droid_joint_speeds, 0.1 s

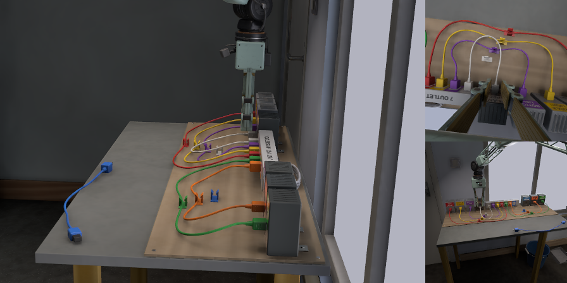R joints -38 67 57 0 56 38, 841 636 895, -1 0 -100, 0 100 0, 31. Torso joints 222. Base. Camera 820 -1160 1330, -4 96 -27, 100 5 3

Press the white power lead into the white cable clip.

[-0.04, -0.24, 0.45, 0.00, -0.28, 0.75, 0.93, -0.001, 0.000, 0.000, 0.00]
